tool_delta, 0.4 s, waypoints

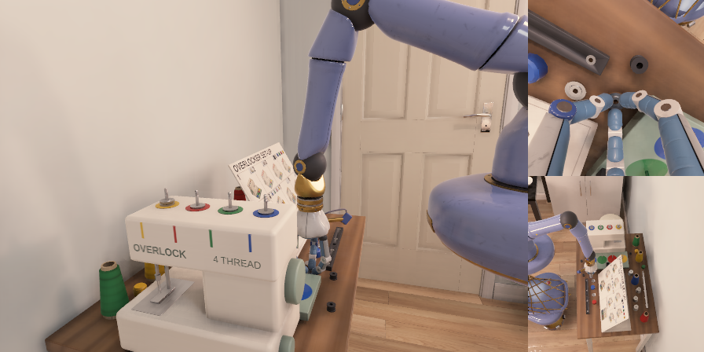R 96 392 704, 0 100 0, -34 0 -94, 11, tips 0 -13 145, 13 6 146, -12 6 146. Base. Camera 414, -1 23 97, 100 4 0

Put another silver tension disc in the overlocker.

R483529357500500500489t500503498i492496496m508496496 B500500500
